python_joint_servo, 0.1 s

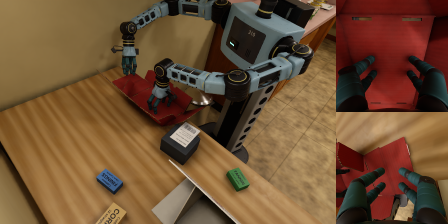R joints 76 62 -90 80 -71 61 -75, 542 -308 833, 16 42 -89, -7 -90 -44, 28, tips 19 -22 131, 19 22 131, -19 22 131, -19 -22 131. L joints 76 2 -94 65 -101 80 80, 490 -42 797, 0 0 -100, 96 26 0, 69, tips 19 42 131, 19 -43 131, -19 -42 131, -19 42 131. Torso joints 653. Base. Camera 912 633 1541, -41 -58 -70, -87 48 11
right.servo_j([1.320, 1.086, -1.568, 1.392, -1.234, 1.068, -1.306])
right.gripper.move(0.028)
right.move_thumb(0.019, -0.022, 0.131)
right.move_index(0.019, 0.022, 0.131)
right.move_middle(-0.019, 0.022, 0.131)
right.move_ring(-0.019, -0.022, 0.131)
left.servo_j([1.329, 0.033, -1.638, 1.137, -1.762, 1.399, 1.395])
left.gripper.move(0.069)
left.move_thumb(0.019, 0.042, 0.131)
left.move_index(0.019, -0.043, 0.131)
left.move_middle(-0.019, -0.042, 0.131)
left.move_ring(-0.019, 0.042, 0.131)
torso.move(0.653)
base.move(0.000, 0.000, 0.000)

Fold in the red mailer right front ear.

right.servo_j([1.327, 1.121, -1.569, 1.421, -1.233, 1.192, -1.471])
right.move_thumb(0.019, -0.022, 0.130)
right.move_index(0.019, 0.023, 0.131)
right.move_ring(-0.019, -0.023, 0.131)
left.servo_j([1.314, 0.023, -1.649, 1.117, -1.768, 1.386, 1.386])
left.gripper.move(0.054)
left.move_thumb(0.018, 0.039, 0.131)
left.move_index(0.019, -0.040, 0.131)
left.move_middle(-0.019, -0.041, 0.131)
torso.move(0.652)
